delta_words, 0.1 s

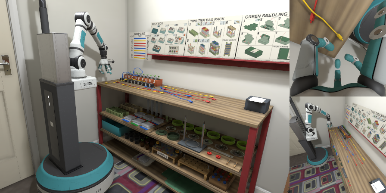R -398 287 1872, 4 100 1, -93 4 -36, 40, tips 0 -28 133, 113 -37 129, 16 22 133, -17 22 132, -113 -37 129. Base. Camera 1173, 1 27 96, 100 -2 0

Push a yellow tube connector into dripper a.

R right 6 down 13 away 1 ccw 4 close 1t500500500i501500501m500500500r500500500l500500500 B500500500
